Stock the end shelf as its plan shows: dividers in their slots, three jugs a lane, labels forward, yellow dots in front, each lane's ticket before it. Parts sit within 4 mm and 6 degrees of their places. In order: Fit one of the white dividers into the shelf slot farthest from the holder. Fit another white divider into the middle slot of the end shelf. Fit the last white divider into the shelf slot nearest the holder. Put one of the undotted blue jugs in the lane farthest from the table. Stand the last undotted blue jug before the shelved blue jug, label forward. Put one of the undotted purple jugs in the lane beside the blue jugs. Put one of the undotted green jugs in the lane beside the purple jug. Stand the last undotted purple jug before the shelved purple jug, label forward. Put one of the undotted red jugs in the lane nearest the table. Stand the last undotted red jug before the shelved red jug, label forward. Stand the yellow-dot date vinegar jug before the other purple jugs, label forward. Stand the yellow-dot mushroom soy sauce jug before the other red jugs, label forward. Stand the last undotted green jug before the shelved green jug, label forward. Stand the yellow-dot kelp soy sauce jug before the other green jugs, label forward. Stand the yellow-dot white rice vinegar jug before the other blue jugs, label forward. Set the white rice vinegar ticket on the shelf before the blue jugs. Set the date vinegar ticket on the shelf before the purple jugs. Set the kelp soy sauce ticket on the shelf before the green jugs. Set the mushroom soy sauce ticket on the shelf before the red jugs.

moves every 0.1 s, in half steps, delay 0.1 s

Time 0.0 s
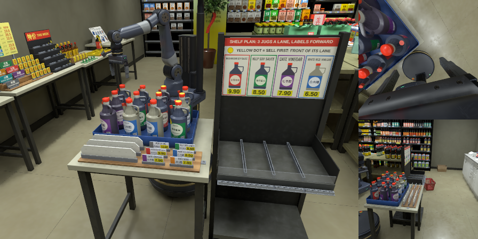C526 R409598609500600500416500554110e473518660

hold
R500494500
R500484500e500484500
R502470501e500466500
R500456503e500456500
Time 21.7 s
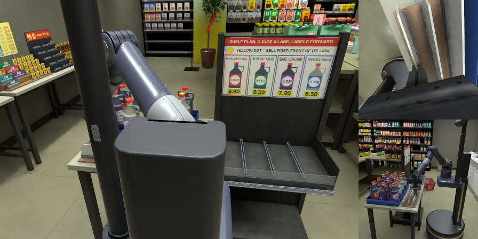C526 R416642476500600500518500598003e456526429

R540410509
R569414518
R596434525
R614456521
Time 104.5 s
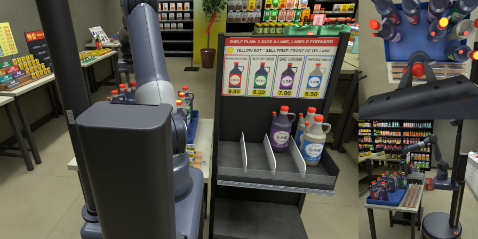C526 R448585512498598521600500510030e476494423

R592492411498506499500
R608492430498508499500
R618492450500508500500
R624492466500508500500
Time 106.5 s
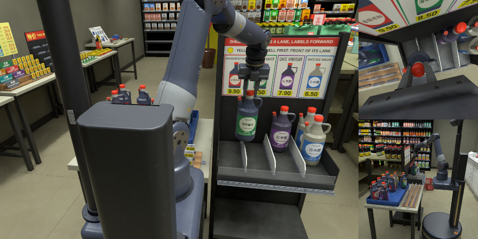C526 R577586485503598520599500484030e520499421

R557502547
R536498536
R517496517
hold
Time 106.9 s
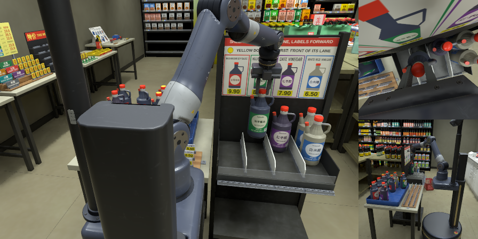C526 R589588494504598521598500483030e527505427

hold
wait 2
R498492499
hold
R496502505
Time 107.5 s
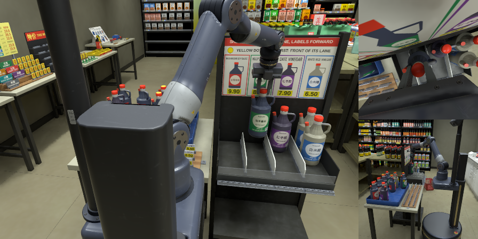C526 R589588494504598521599500483030e527505427

R495520516
R495536524
R496542519
R496542509
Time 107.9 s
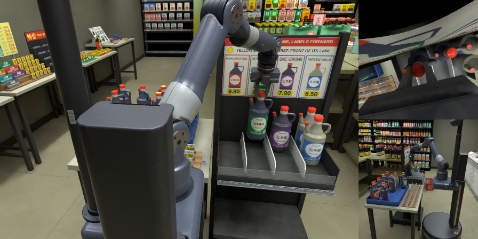C526 R588596499504598521599500483030e529509431

R498544503
R498540499
R500534497
R498524496
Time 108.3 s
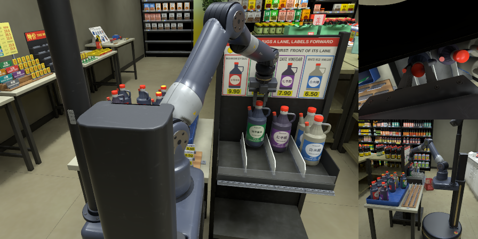C526 R588607500504598521598500483030e532512434

R498516496
R498506499
hold
hold
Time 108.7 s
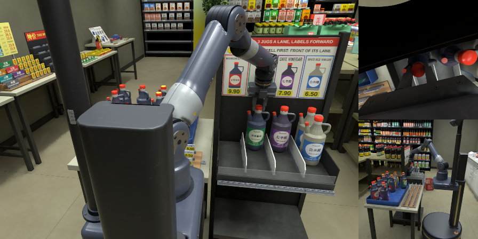C526 R588610500504598521598500483030e533513435

R498494496
hold
hold
R498500499500502500522
hold
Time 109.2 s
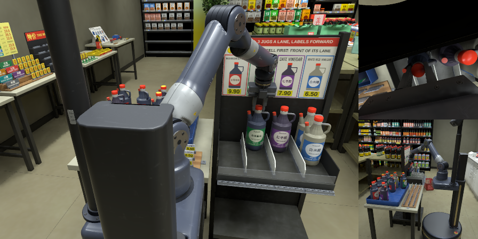C526 R588610500504598521598500482036e533513435

hold
R498500496
hold
hold
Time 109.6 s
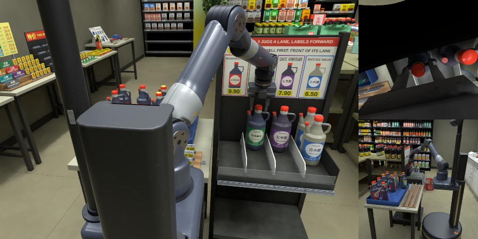C526 R588610500504598521598500482052e533513435

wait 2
R498484496
R497456490
R473440483499492502500
R435444477496478502500
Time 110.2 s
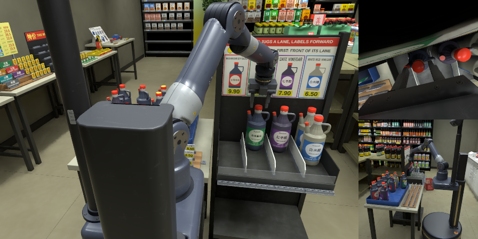C526 R586603498503598520599500484052e529509432

R399462479493468500500
R379484479491460499500
R371496483491454499500
R369500489490450500500
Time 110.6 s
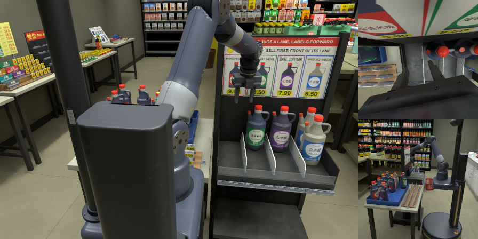C526 R562598494499599515599499513052e516500427

R371500497490446500500
R371500507490442497500
R374500517489440495500
R378500525489440495500
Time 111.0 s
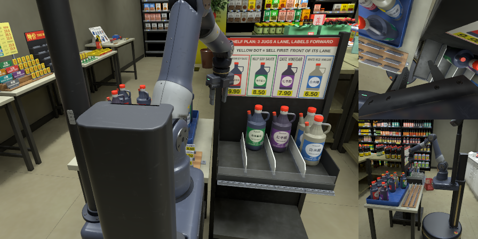C526 R534598495497600506585499553052e504496426

R379500533489440495500
R382500540492438494500
R384500544493438492500
R385500545494438491500
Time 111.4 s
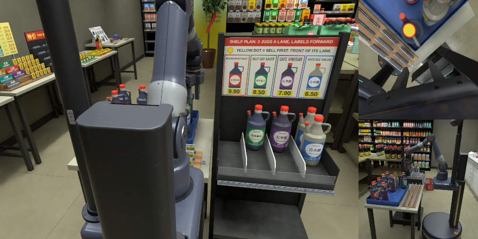C526 R507598504502600499552500586052e494498432

R387500546497440490500
R387500546497440490500
R386500548498442489500
R385500550500446490500
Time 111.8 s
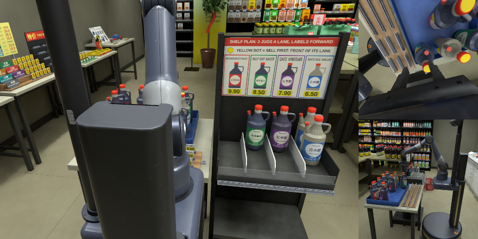C526 R482599514512599499509500600052e482502440

R386500548501448491500
R389498548501452491500
R394498547502458494500
R406500541504466495500
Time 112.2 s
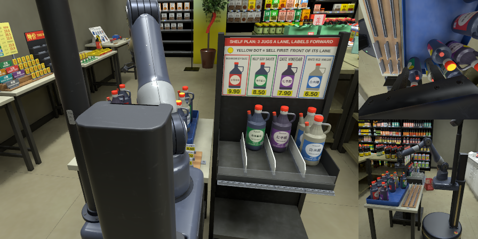C526 R458599525518598505473500596052e470509447

R425500532502474497500
R446498523501482498500
R468498514501490498500
R488498503
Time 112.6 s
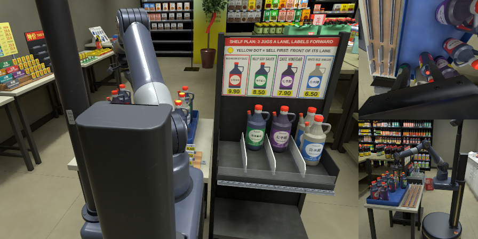C526 R445599531519598508459501591052e463515451

R498498499502498501500
hold
hold
hold
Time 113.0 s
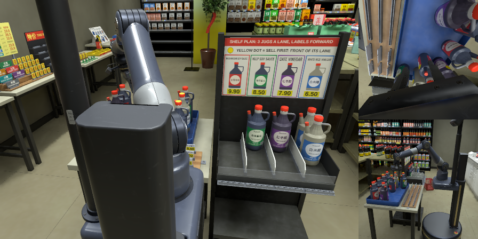C526 R444599531519598509458500591052e463515451

B500502500
B499507500
B498510500
B499508500
B504509500
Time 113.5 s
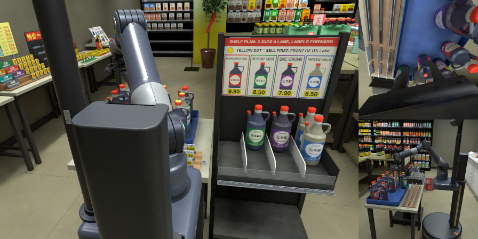C526 R441599531519598509458500591052e460515451

B511518500
R502500501 B518531500
B524541500
B527548499
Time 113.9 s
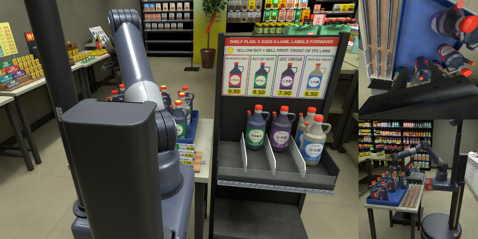C526 R433599538519598509458500591052e449515460

B528550499
B527547499
B524541500
B518531500
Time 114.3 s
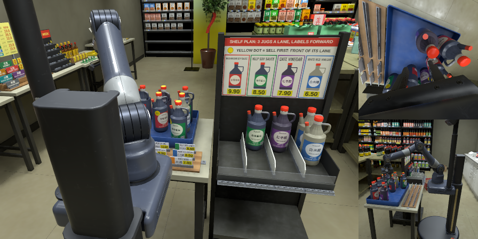C526 R414599554519598509458500591052e431515475

B511520500
hold
hold
hold
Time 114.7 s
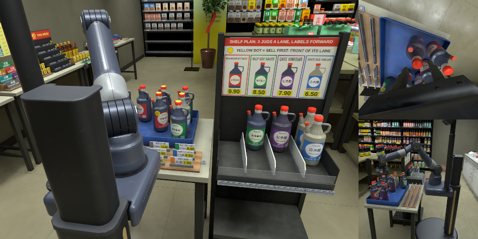C526 R408599559519598509458500591052e427514479

hold
hold
hold
hold
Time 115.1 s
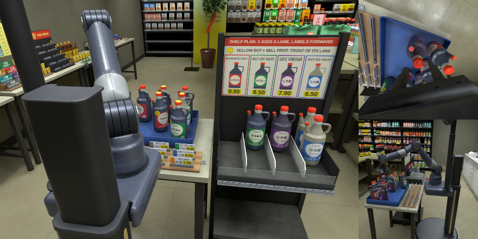C526 R409599559519598509458500591052e427515479

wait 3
R506520499
R510540500
R513546499
R510540500
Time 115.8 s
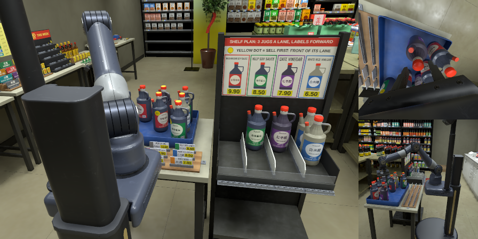C526 R410606559519598509459500591052e427516481

R507522500
hold
hold
hold
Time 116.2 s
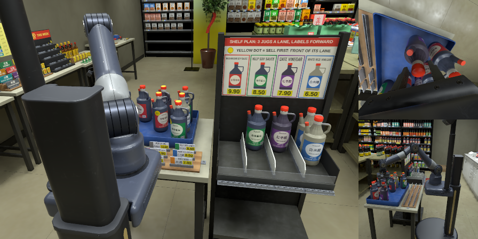C526 R411609560519598509459500591052e427517482

hold
R501498498502500501460
R502498497502500501460
R502498497500500500460
R501498498500500500461
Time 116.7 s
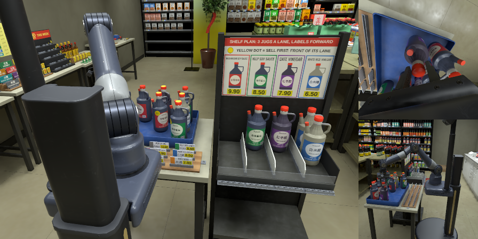C526 R411609559519598509459499591030e427517481

hold
hold
R501482498
R501452498
R502410497
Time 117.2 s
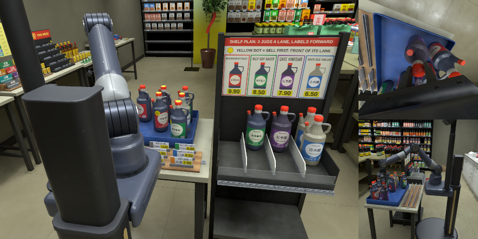C526 R411608559519598509458500591030e427516481

R506374492503502500500
R525388469503504500500
R555436434502506501500
R579474404500508500500
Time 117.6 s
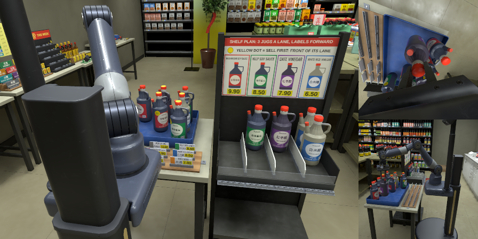C526 R414587555519598509460499592030e433505470

R584486395498510499500
R581492396498512499500
R583494397498512499500
R585492396498512499500
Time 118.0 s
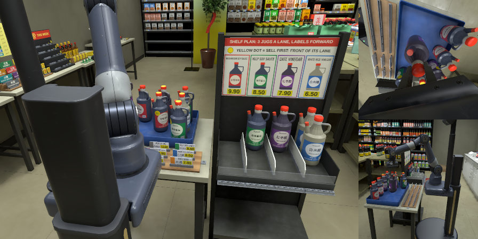C526 R432585533519598508468499595030e442494451

R586492395500514500500
R586494399500514500500
R591494403498514499500
R599494411498514499500
